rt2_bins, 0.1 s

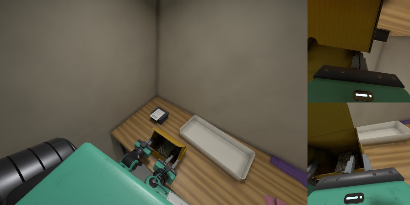R 414 90 152, 91 -14 -39, -15 -99 -1, 25. L 478 266 129, 98 -11 -16, 11 99 -1, 2. Base. Camera 124 45 842, 63 38 -68, 52 -85 0

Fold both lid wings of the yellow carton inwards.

0 127 119 135 124 130 140 196 128 128 128 128 128 128 255 128 128 128
